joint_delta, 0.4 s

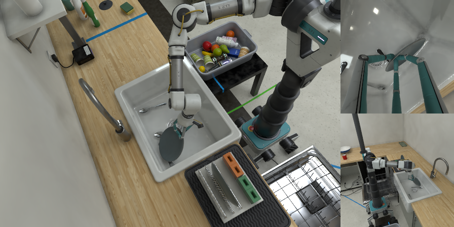R joints 90 29 -123 85 -109 48 -111, 608 -122 101, 33 -1 -94, 94 0 33, 2, tips 0 -16 196, 2 0 198, -4 -2 197. Torso joints 473. Base. Camera 731 329 1285, -11 -45 -89, -86 49 -14

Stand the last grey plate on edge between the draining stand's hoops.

R524466576307791678201550t500526489i460477473m540482475 B500500500
